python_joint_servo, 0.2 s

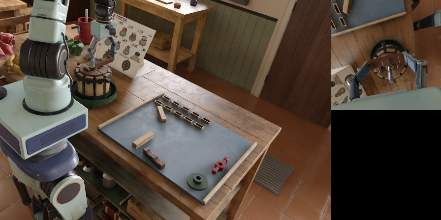R joints -37 28 -11 109 7 44 111, 435 217 228, 0 0 -100, -100 -2 1, 109. Torso joints 457. Base. Camera -375 -702 830, 69 45 -56, 63 -77 15
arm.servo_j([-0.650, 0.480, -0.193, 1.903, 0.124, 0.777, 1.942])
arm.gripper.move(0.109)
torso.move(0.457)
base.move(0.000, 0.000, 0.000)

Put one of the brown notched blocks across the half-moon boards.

arm.servo_j([-0.684, 0.521, -0.179, 1.883, 0.137, 0.755, 1.981])
arm.gripper.move(0.099)
